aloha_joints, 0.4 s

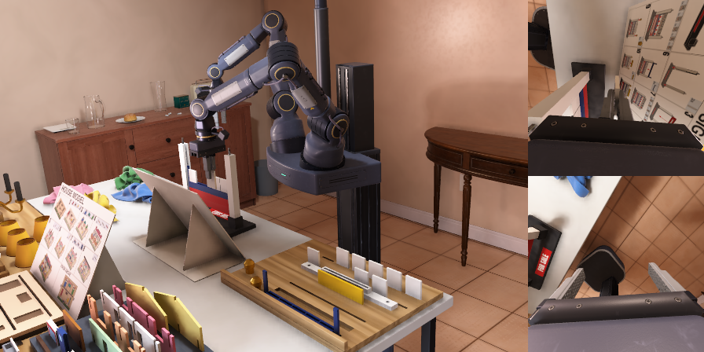R joints 4 -6 -30 120 -24 56 10, 269 -412 297, 0 0 -100, -52 -85 0, 110. L joints 15 40 38 99 132 -64 155, 471 145 244, 0 0 -100, 94 35 0, 5. Torso joints 586. Base. Camera 865 1778 737, -32 -90 -29, -93 35 -7
[0.268, 0.695, 0.659, 1.727, 2.305, -1.125, 2.704, 0.05, 0.061, -0.101, -0.518, 2.086, -0.414, 0.982, 0.174, 1.00, 0.586, 0.000, 0.000, 0.000]

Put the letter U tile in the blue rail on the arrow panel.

[0.028, 0.820, 0.673, 1.607, 2.299, -1.209, 2.910, 0.00, 0.061, -0.103, -0.517, 2.085, -0.413, 0.985, 0.173, 1.00, 0.585, 0.000, 0.000, 0.000]
